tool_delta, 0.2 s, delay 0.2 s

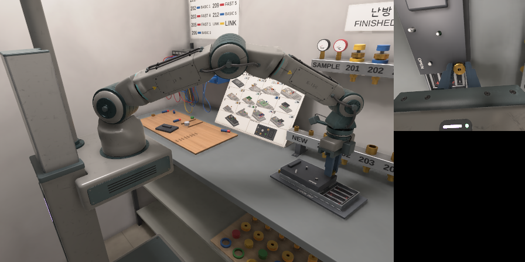R 406 444 665, 0 100 0, 83 0 55, 23. Base. Camera 511, -2 40 92, 100 5 0

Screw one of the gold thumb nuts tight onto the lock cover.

R500500503500499607491 B500500500
